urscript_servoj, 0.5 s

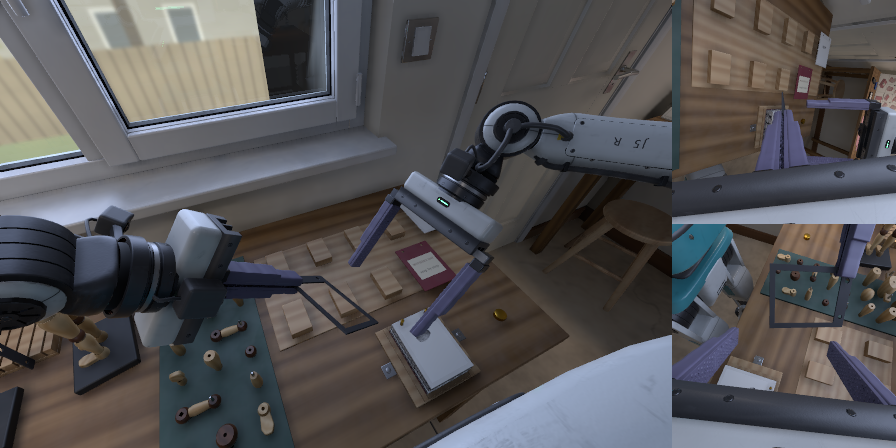R joints 94 78 -97 122 -57 68 -65, 328 -189 206, -13 60 -79, 98 21 -1, 128. L joints 89 40 -91 127 79 -42 -67, 376 -57 236, 15 -72 -68, 31 -62 72, 2. Torso joints 378. Base. Camera 145 -32 570, 66 -27 -70, -38 -92 0
servoj([1.6441, 1.3575, -1.6954, 2.1357, -0.9883, 1.1921, -1.1344]) # right
rq_move(0) # right
servoj([1.5571, 0.7039, -1.5961, 2.2168, 1.3733, -0.7375, -1.1700]) # left
rq_move(252) # left
set_torso([0.378])
set_base([0.000, 0.000, 0.0000])

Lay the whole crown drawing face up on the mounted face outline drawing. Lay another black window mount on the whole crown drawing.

servoj([1.6756, 1.3179, -1.7559, 2.1323, -0.9318, 1.1196, -1.1622]) # right
servoj([1.5146, 0.5636, -1.6242, 2.1072, 1.4114, -0.6820, -1.3790]) # left
rq_move(255) # left
